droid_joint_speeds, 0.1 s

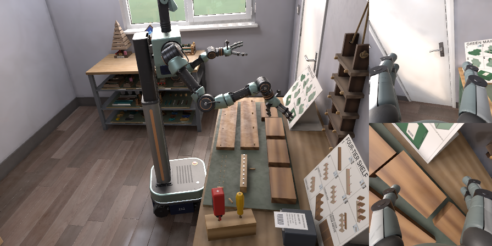R joints 27 25 83 27 -84 50, 640 -392 928, 45 3 -89, 55 -80 25, 126, tips 0 -72 146, 12 71 146, -12 71 146. L joints -5 14 128 0 -32 91, 588 268 1132, 100 -3 1, -2 -97 -24, 126, tips 0 75 145, 12 -74 147, -12 -74 147. Torso joints 752. Base. Camera 89 -1801 1784, 0 86 -51, 99 -6 -10

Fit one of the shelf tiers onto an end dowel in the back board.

[0.49, -0.36, -0.57, -0.57, -0.61, -1.02, 0.00, 0.000, 0.000, 0.000, 0.000, 0.000, 0.000, 0.000, 0.000, 0.000, 0.00, 0.00, 0.00, 0.00, 0.00, 0.00, 0.00, 0.000, 0.000, 0.000, 0.000, 0.000, 0.000, 0.000, 0.000, 0.000, 0.000, 0.000, 0.000, 0.00]
